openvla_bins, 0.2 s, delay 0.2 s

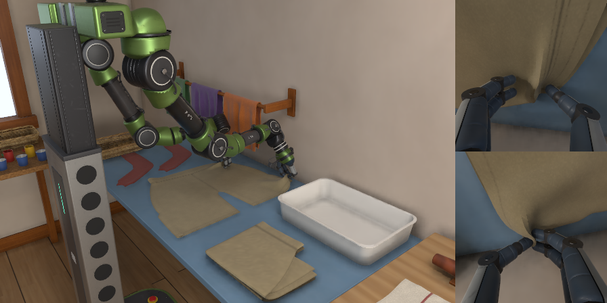R 266 106 1757, 23 75 62, -59 -40 70, 0, tips 0 -5 141, 12 9 145, -12 8 144. L -24 55 1962, 22 87 44, -59 -24 77, 46, tips 0 32 146, 12 -32 147, -12 -30 146. Base. Camera 811, -3 -93 -38

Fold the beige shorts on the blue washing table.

128 128 128 128 128 128 0 128 128 128 128 128 128 128 128 128 128 128 128 128 128 128 0 128 114 122 128 139 125 128 140 124 128 128 128
